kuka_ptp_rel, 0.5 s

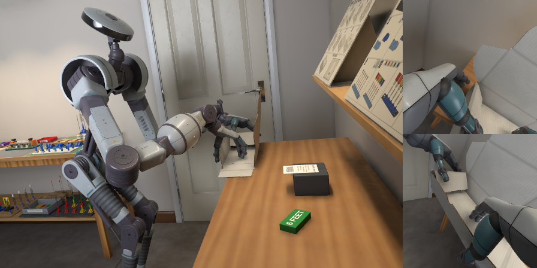R joints 64 40 -55 119 41 -72 33, 618 -38 26, -7 4 -100, 85 53 -3, 99, tips 21 -1 153, 30 118 155, 6 119 154. L joints 26 19 1 121 33 -62 66, 685 190 64, 35 -77 -53, -85 -50 17, 116, tips 19 13 151, 30 -124 155, 5 -123 154. Torso joints 448. Base. Camera 872 -1488 495, -24 94 -23, 97 22 -13

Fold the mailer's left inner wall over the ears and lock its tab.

R: PTP_REL {A1 0.01, A2 -0.06, A3 -0.03, A4 -0.15, A5 0.02, A6 0.03, A7 -0.06}
R: GRIP(85.3)
R: SET_thumb({thumb_x 1.0, thumb_y -1.4, thumb_z 0.1})
R: SET_middle({middle_x 0.1, middle_y -1.1, middle_z 0.0})
L: PTP_REL {A1 0.38, A2 0.84, A3 0.05, A4 -1.76, A5 4.15, A6 1.72, A7 -1.82}
L: GRIP(109.9)
L: SET_thumb({thumb_x 1.9, thumb_y -5.7, thumb_z 2.3})
